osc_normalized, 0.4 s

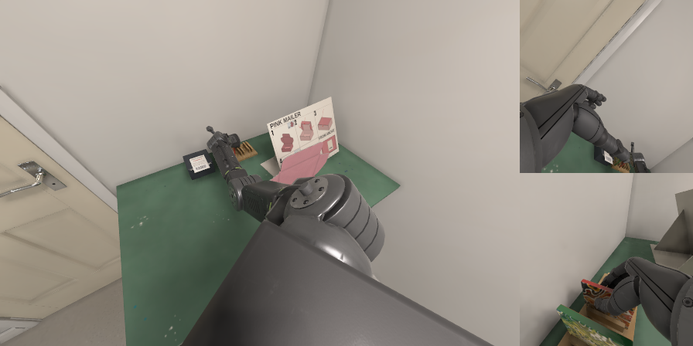R 607 -603 95, 58 -28 -77, -38 -92 5, 16, tips 13 24 104, 17 52 106, 3 52 105, -10 52 102, -24 54 92. L 586 61 416, -15 -99 -3, -99 16 -5, 81, tips 13 10 103, 18 -89 104, 3 -89 105, -11 -90 102, -24 -88 86. Base. Head -58 47. Camera 97 -69 650, 35 -58 -74, -85 -52 0

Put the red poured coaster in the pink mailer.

[0.000, 0.000, 0.000, 0.000, 0.000, 0.000, 0.95, 0.001, 0.028, 0.001, 0.000, -0.046, -0.002, 0.000, -0.039, 0.001, 0.000, -0.039, 0.001, 0.002, -0.040, 0.000, 0.000, 0.000, 0.000, 0.000, 0.000, 0.000, -1.00, 0.000, 0.000, 0.000, 0.000, 0.000, 0.000, 0.000, 0.000, 0.000, 0.000, 0.000, 0.000, 0.000, 0.000, 0.000, 0.000, 0.000, 0.000, 0.000, 0.000]
